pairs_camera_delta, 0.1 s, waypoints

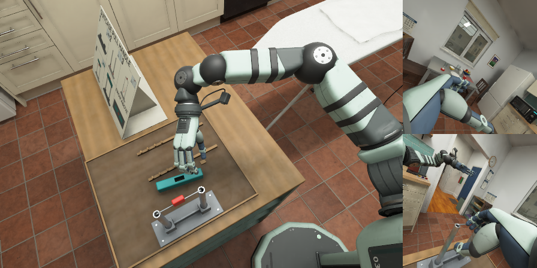R -7 71 587, 29 81 50, -40 58 -71, 41, tips 13 13 105, 17 66 105, 4 67 105, -11 67 102. L 2 356 227, -52 -71 48, 85 -48 22, 81, tips 13 10 103, 18 -89 104, 3 -89 105, -11 -90 102. Base. Camera 794, -5 -49 -87

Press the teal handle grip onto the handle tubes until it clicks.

R: position x=-6 y=+7 z=+30 rotation rx=+4.7 ry=-12.4 rz=-1.0 grip=+1 thumb thumb_x=+0 thumb_y=+1 thumb_z=+0 index index_x=+0 index_y=+0 index_z=+0 middle middle_x=+0 middle_y=+0 middle_z=+0 ring ring_x=+0 ring_y=+0 ring_z=+0 | L: position x=+0 y=+1 z=+0 | base forward=+0 left=+0 turn_left=+0.0
